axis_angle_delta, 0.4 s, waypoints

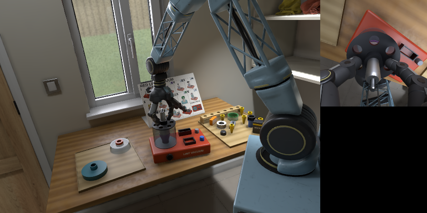R 583 -218 203, 0 0 -100, -40 -92 0, 48, tips 0 -37 176, 30 124 157, 0 34 178, -30 125 157. Base. Camera 119 649 699, 44 -80 -40, -89 -44 -10

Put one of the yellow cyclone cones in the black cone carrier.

position: 0.0 -0.1 7.2; rotation: 0.58 -0.35 -0.74 0.3; gripper: 4.5; thumb: 0.0 0.1 0.0; index: 0.0 0.0 0.0; middle: 0.0 -0.1 0.0; ring: 0.0 -0.1 0.0
base: 0.0 0.0 0.0
